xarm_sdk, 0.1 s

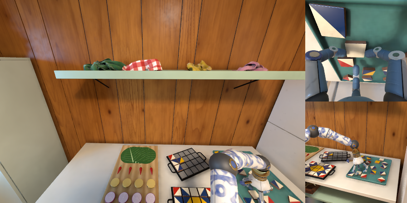R 471 -457 21, -3 -25 -97, 89 -45 9, 46, tips 0 -33 133, 26 16 133, -26 15 133. Base. Camera 33 154 767, 94 3 -35, 4 -100 0
arm.set_servo_cartesian([470.8, -456.9, 21.3, 174.6, 13.4, 61.9])
arm.set_gripper_position(278)
arm.move_thumb(0.0, -33.4, 133.4)
arm.move_index(26.1, 15.7, 133.1)
arm.move_middle(-25.8, 14.8, 132.8)
base.move(0.0, 0.0, 0.0)

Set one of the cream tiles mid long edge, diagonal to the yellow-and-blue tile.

arm.set_servo_cartesian([470.9, -456.9, 22.0, 174.6, 13.4, 61.9])
arm.set_gripper_position(243)
arm.move_thumb(0.0, -31.4, 135.4)
arm.move_index(22.1, 12.7, 131.1)
arm.move_middle(-21.8, 12.8, 130.8)
